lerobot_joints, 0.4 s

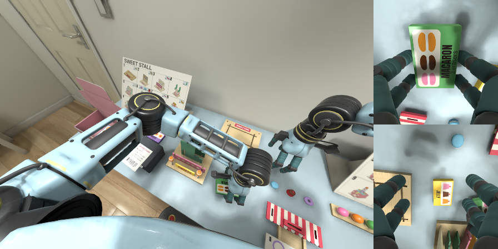R joints -27 129 20 127 -67 60 58, 382 -264 888, 0 1 -100, -98 19 0, 75, tips 19 -45 131, 19 46 131, -19 46 131, -19 -46 131. L joints 82 -8 -102 98 -99 81 110, 271 -127 788, 0 0 -100, 100 3 0, 49, tips 19 32 130, 19 -34 131, -19 -33 131, -19 32 131. Torso joints 615. Base. Head 12 51. Camera 127 14 1309, 61 13 -78, 21 -98 0
{"right_j1.pos": -27.4, "right_j2.pos": 129.4, "right_j3.pos": 19.7, "right_j4.pos": 126.7, "right_j5.pos": -67.5, "right_j6.pos": 59.8, "right_j7.pos": 57.6, "right_grip.pos": 67, "right_thumb_x.pos": 18.6, "right_thumb_y.pos": -45.3, "right_thumb_z.pos": 131.0, "right_index_x.pos": 18.6, "right_index_y.pos": 45.6, "right_index_z.pos": 131.3, "right_middle_x.pos": -18.6, "right_middle_y.pos": 45.6, "right_middle_z.pos": 131.3, "right_ring_x.pos": -18.6, "right_ring_y.pos": -45.6, "right_ring_z.pos": 131.3, "left_j1.pos": 82.5, "left_j2.pos": -8.3, "left_j3.pos": -101.6, "left_j4.pos": 98.2, "left_j5.pos": -99.3, "left_j6.pos": 80.6, "left_j7.pos": 109.9, "left_grip.pos": 44, "left_thumb_x.pos": 18.6, "left_thumb_y.pos": 32.1, "left_thumb_z.pos": 130.4, "left_index_x.pos": 18.6, "left_index_y.pos": -33.5, "left_index_z.pos": 131.0, "left_middle_x.pos": -18.6, "left_middle_y.pos": -33.2, "left_middle_z.pos": 131.0, "left_ring_x.pos": -18.6, "left_ring_y.pos": 32.4, "left_ring_z.pos": 131.1, "t1.pos": 614.8, "forward.pos": 0.0, "left.pos": 0.0, "turn_left.pos": 0.0, "pan.pos": 11.9, "tilt.pos": 51.0}

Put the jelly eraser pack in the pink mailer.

{"right_j1.pos": -37.1, "right_j2.pos": 137.0, "right_j3.pos": 26.3, "right_j4.pos": 126.7, "right_j5.pos": -69.4, "right_j6.pos": 54.0, "right_j7.pos": 66.6, "right_grip.pos": 67, "right_thumb_x.pos": 18.6, "right_thumb_y.pos": -45.5, "right_thumb_z.pos": 130.3, "right_index_x.pos": 18.6, "right_index_y.pos": 46.1, "right_index_z.pos": 130.7, "right_middle_x.pos": -18.6, "right_middle_y.pos": 46.1, "right_middle_z.pos": 130.7, "right_ring_x.pos": -18.6, "right_ring_y.pos": -46.1, "right_ring_z.pos": 130.7, "left_j1.pos": 90.2, "left_j2.pos": -2.5, "left_j3.pos": -89.6, "left_j4.pos": 103.8, "left_j5.pos": -90.1, "left_j6.pos": 90.2, "left_j7.pos": 132.1, "left_grip.pos": 31, "left_thumb_x.pos": 18.6, "left_thumb_y.pos": 24.0, "left_thumb_z.pos": 128.9, "left_index_x.pos": 18.6, "left_index_y.pos": -19.9, "left_index_z.pos": 128.3, "left_middle_x.pos": -18.6, "left_middle_y.pos": -19.7, "left_middle_z.pos": 128.3, "left_ring_x.pos": -18.6, "left_ring_y.pos": 18.5, "left_ring_z.pos": 128.4, "t1.pos": 614.5, "forward.pos": 0.0, "left.pos": 0.0, "turn_left.pos": 0.0, "pan.pos": 11.8, "tilt.pos": 51.0}
